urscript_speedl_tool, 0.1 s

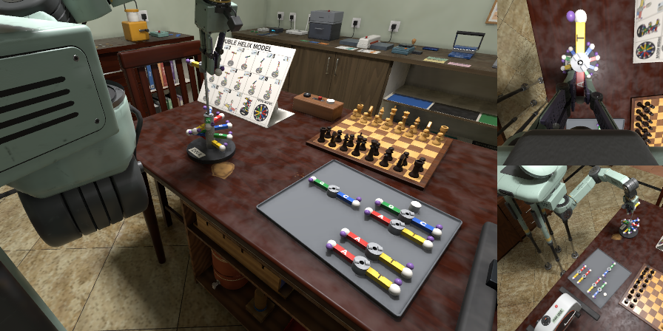R -95 177 735, -16 97 19, 75 0 66, 13. Base. Camera 461, 0 56 83, 100 -1 0

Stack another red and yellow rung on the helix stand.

speedl(in_tool([-0.020, 0.000, 0.078, 0.00, 0.00, 0.00]), a=5)
rq_move(254)
set_base([0.000, 0.000, 0.00])
